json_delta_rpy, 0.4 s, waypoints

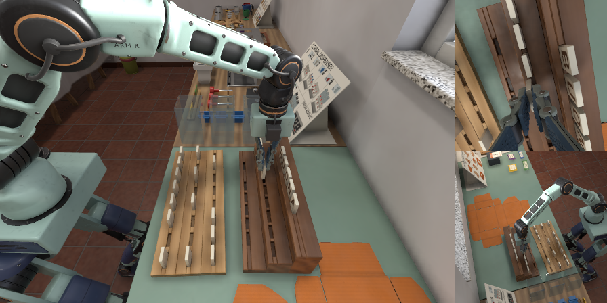R 602 136 127, 0 0 -100, 100 2 0, 7. Base. Camera 518 -292 580, -3 72 -69, 100 3 -2

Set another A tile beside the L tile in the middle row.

{"arm": {"position": {"x": 4.7, "y": 0.3, "z": -6.2}, "rotation": {"roll": -0.1, "pitch": -0.6, "yaw": 0.0}, "grip": 0.00}, "base": {"forward": -0.2, "left": 0.2, "turn_left": 0.0}}
